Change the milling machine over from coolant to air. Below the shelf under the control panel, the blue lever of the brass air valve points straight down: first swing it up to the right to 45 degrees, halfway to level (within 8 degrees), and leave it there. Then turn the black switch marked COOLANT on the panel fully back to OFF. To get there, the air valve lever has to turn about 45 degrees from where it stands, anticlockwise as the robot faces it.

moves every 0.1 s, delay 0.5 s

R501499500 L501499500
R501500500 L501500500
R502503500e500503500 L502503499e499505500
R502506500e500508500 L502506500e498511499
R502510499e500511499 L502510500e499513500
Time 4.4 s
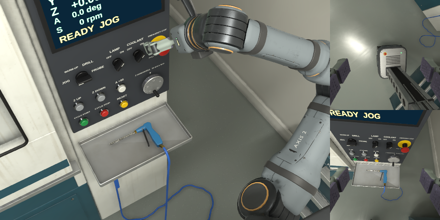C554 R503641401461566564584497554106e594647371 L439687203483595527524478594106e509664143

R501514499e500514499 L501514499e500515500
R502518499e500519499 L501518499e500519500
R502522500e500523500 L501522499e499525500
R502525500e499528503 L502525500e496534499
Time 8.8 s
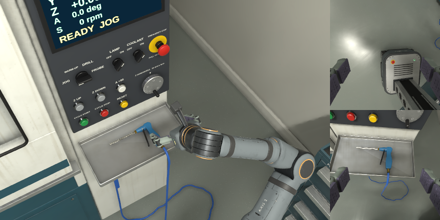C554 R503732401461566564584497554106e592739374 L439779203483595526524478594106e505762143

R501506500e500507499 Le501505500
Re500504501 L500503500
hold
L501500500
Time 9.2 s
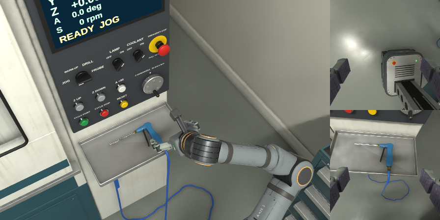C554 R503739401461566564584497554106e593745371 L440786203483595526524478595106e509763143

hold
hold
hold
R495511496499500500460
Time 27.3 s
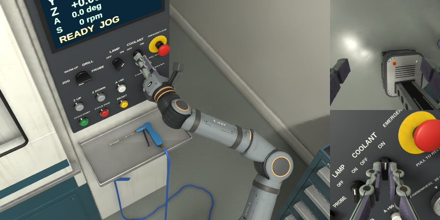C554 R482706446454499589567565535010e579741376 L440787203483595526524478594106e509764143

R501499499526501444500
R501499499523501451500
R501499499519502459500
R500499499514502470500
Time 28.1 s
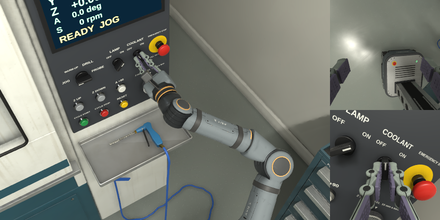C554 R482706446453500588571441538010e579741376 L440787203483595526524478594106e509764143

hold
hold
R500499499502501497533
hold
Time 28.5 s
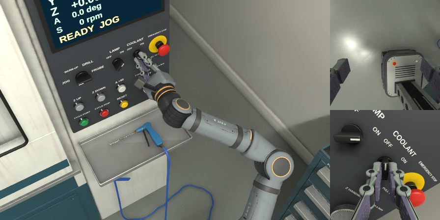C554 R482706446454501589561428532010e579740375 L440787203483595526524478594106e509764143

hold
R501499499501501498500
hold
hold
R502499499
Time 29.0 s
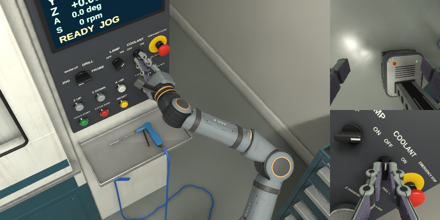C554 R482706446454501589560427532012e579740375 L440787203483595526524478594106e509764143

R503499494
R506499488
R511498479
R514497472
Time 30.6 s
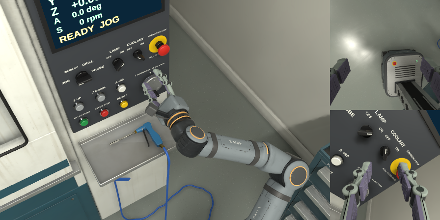C554 R491704422455500589560426530043e589741370 L440787203483595526524478594106e509764143

hold
hold
hold
hold
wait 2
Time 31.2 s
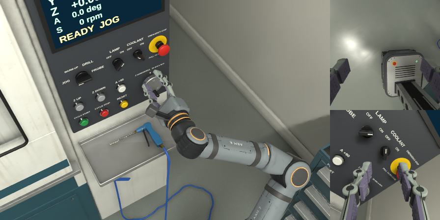C554 R492703422455501589559426530043e589740370 L439787203483595526524478594106e509764143

hold
hold
hold
hold
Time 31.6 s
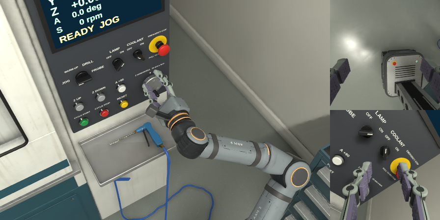C554 R492703422455501589559426530043e589740370 L439787203483595526524478594106e509764143

hold
hold
hold
hold
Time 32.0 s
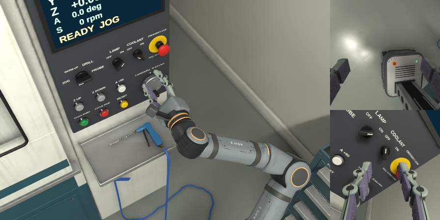C554 R492703422455501589559426530043e589740370 L439787203483595526524478594106e509764143

done
